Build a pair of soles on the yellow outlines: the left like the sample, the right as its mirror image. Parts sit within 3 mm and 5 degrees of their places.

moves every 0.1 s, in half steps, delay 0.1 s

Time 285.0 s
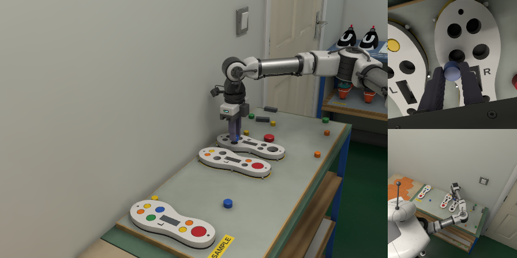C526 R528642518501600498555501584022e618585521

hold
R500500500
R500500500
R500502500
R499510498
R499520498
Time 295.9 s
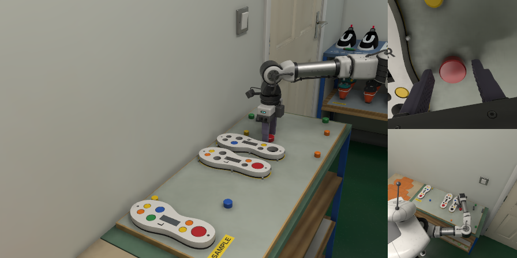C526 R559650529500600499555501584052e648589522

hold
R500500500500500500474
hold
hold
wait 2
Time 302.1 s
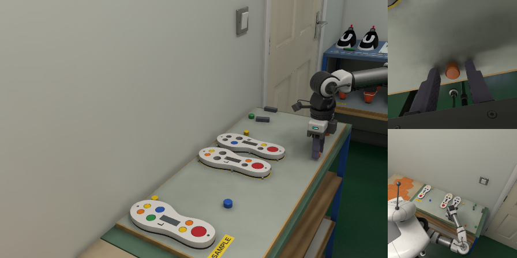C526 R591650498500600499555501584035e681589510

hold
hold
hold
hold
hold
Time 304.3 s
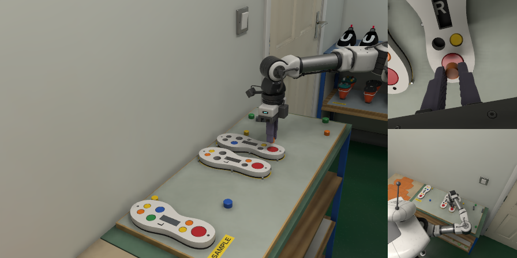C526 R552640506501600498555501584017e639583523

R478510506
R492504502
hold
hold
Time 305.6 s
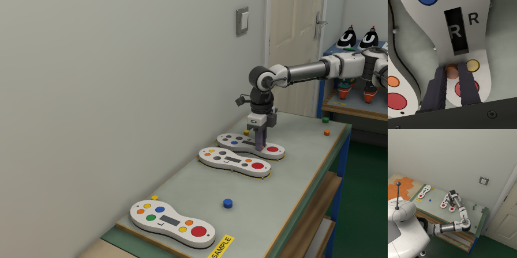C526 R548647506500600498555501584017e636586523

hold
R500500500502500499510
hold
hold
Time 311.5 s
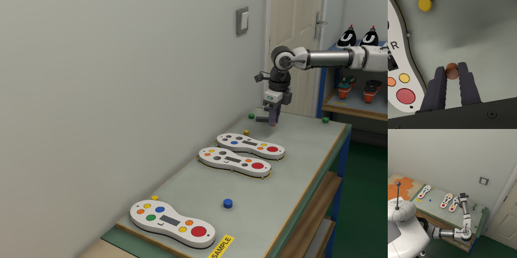C526 R556638532492600505559501581018e648584522

R389502495501494502500
R392510495501496502500
R398518494500496500500
R421520497
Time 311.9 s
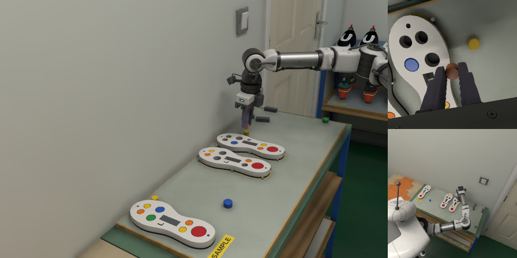C526 R534639531492600504556501583018e626584522

R445518498501498502500
R474512499501498502500
hold
hold
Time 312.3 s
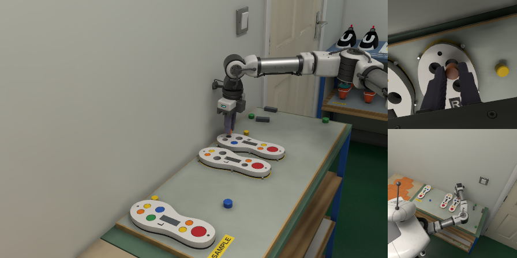C526 R524642530492600504555501584018e619586522

hold
hold
R500508500
R498518501
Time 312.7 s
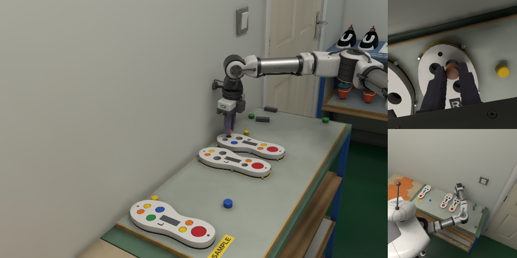C526 R524643530492600504555501584018e619586522

R498522501
R500518500
R500510500
R500504500
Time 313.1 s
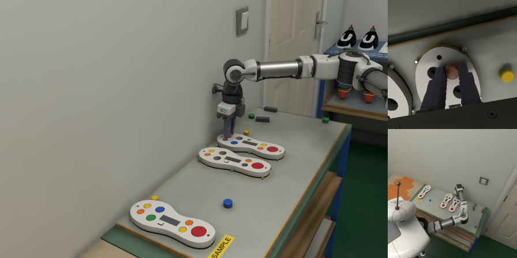C526 R524646530492600504555501584018e619588522

hold
hold
R500500500500500500510
hold
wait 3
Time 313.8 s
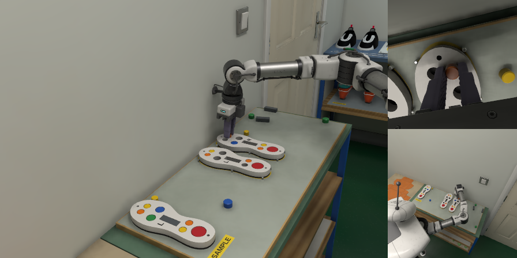C526 R524647530492600504555501584027e619588522

hold
R500490500
R500472500
R507462512501502502500
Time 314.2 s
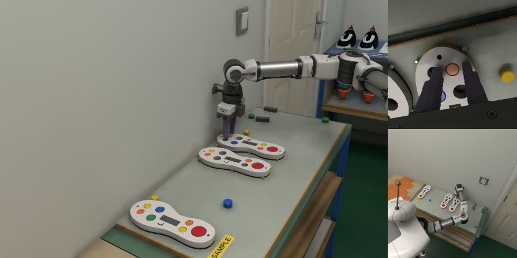C526 R524644530492600504555501584028e619587522

R522466536502504503500
R536478560504504507513e544502506
R548490579505506509500
R553498587508508509500
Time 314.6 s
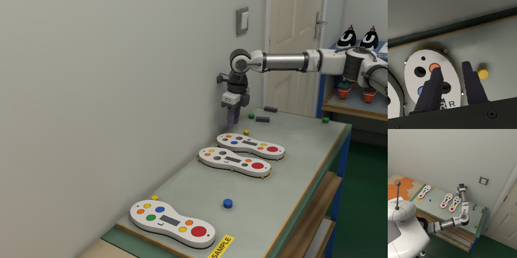C526 R530639541488599507557501582034e627586523

R553500592508508509500
R552500593508506509500
R550500594508506509500
R551502591507508508500
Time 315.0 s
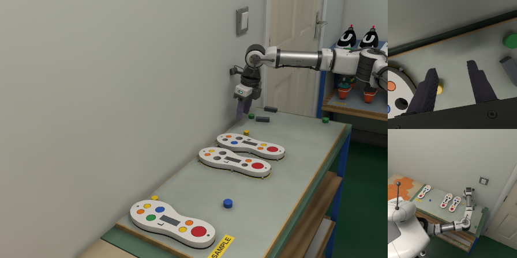C526 R541639560481597513561501579041e637587523

R548504590507508508500
R539510577507506508500
R530514557506504506500
R517512532
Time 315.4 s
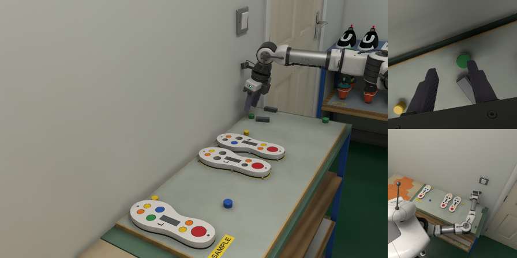C526 R549641576477596518565501576041e642590523

R508504514501502502500
hold
R500500500
hold
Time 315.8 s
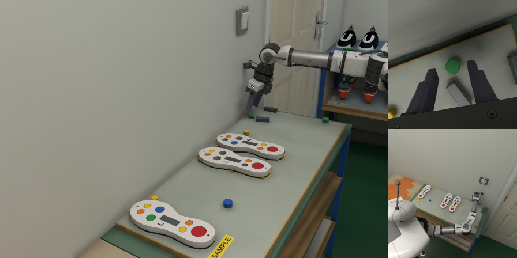C526 R550641578477595519565501576041e643590523

R497508499
R497520499
R498530501
R500532500
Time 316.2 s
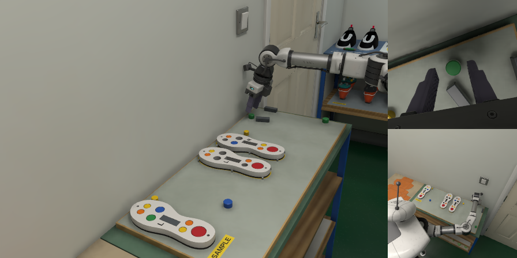C526 R550645578477595519565501576041e643592523

R500528500
R500526500
R500520500
hold
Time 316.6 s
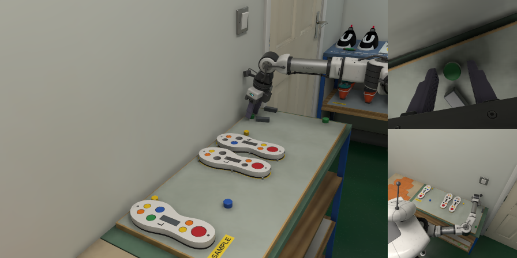C526 R550650578477595519565501576041e643595523

hold
R500498500500500500474
hold
hold
hold
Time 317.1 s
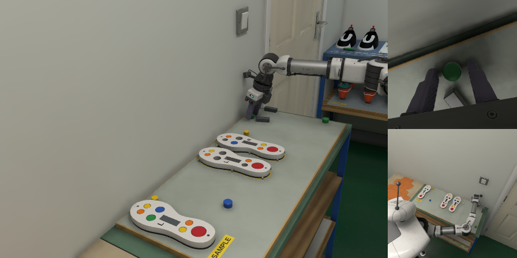C526 R550651578477595519565501576032e643595523

hold
hold
R500496500
R500478500
R499458498500500500490
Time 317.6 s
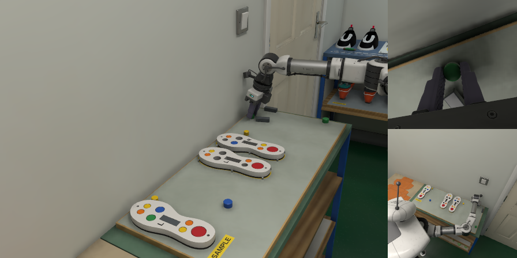C526 R550650578477595519565501576022e643594523

R498442492
R493438481500498500500
R482458448500496500500
R470484413500494500500
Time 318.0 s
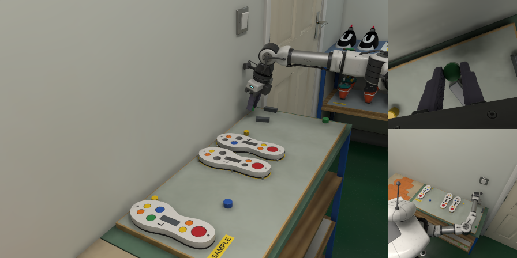C526 R549638575476595519565501576022e643588523

R463500394500492500500e504498500
R461502390500492500500e500502500
R460502388500492500500
R460502388497490499500
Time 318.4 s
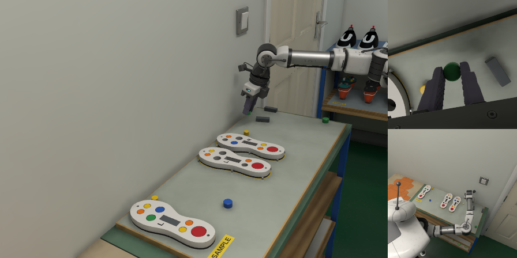C526 R542638553475595519561500579022e644587523

R461510390497490499500
R466520397500492500500
R472522419500494500500
R480518444
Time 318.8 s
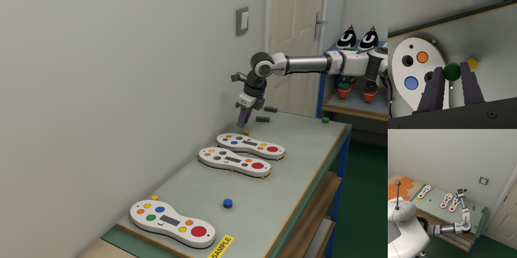C526 R534640531475595517556500583022e639587523

R490512471498498501500
hold
hold
hold
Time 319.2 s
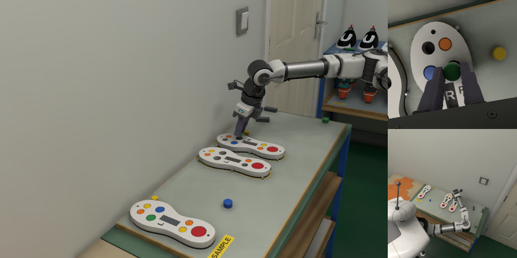C526 R532642526474595516555501584022e638588523

hold
R501508502
R501516502
R500518500
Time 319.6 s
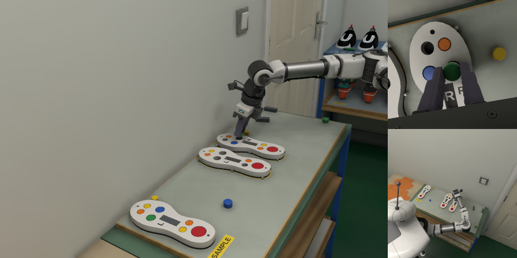C526 R532644526474595516555501584022e638588523

R500516500
hold
R500504500
hold
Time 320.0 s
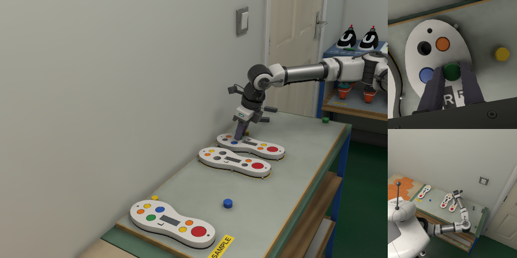C526 R532646526474595516555501584022e638589523

hold
R500498500500500500510
hold
hold
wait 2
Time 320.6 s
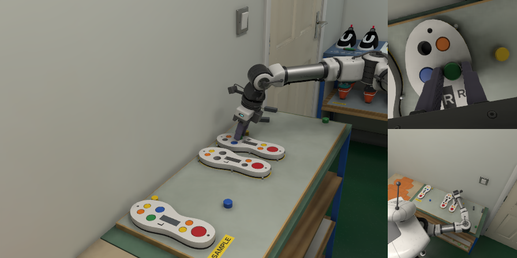C526 R532646526474595516555501584032e638589523

hold
R500492500
R500476500
R505466509498500497500
R513466525495500491500
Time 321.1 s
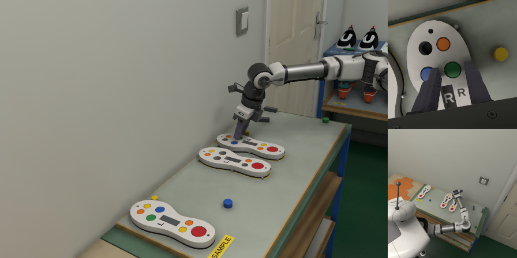C526 R532643526474595516555501584032e638587523

R524480547491500485503
R535494565488500479500
R535508565485500479500
R526512550488500484500
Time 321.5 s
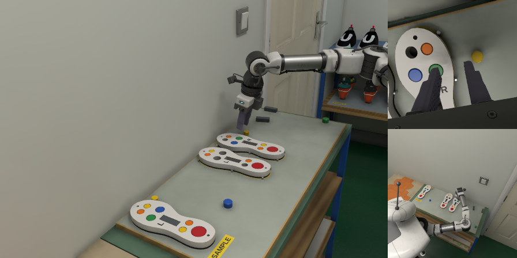C526 R538639537485599509555501584035e636585523

R515512528494500490500
hold
hold
R500500500
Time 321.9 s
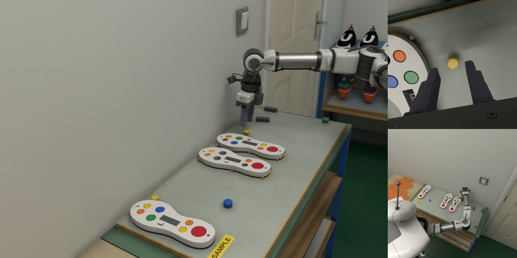C526 R541641542492600504555501584035e634585523

hold
R500508500
R500522500
R500530500
